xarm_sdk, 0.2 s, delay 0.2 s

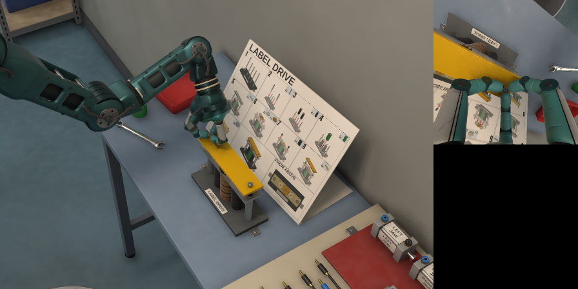R 548 -55 153, 0 0 -100, 6 100 0, 12, tips 0 -14 137, 12 7 137, -12 7 138. Base. Camera -37 -922 1263, 39 56 -74, 82 -57 1
arm.set_servo_cartesian([547.6, -54.7, 152.8, 179.9, 0.1, 176.5])
arm.set_gripper_position(67)
arm.move_thumb(0.0, -14.3, 137.5)
arm.move_index(12.0, 6.9, 137.3)
arm.move_middle(-12.4, 7.2, 137.7)
base.move(0.0, 0.0, 0.0)

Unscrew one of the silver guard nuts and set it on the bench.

arm.set_servo_cartesian([548.2, -55.1, 148.2, 179.7, -0.1, 218.7])
arm.set_gripper_position(49)
arm.move_thumb(0.0, -12.3, 136.5)
arm.move_index(11.0, 5.9, 136.4)
arm.move_middle(-11.3, 6.7, 136.9)
base.move(0.1, 0.0, 0.0)
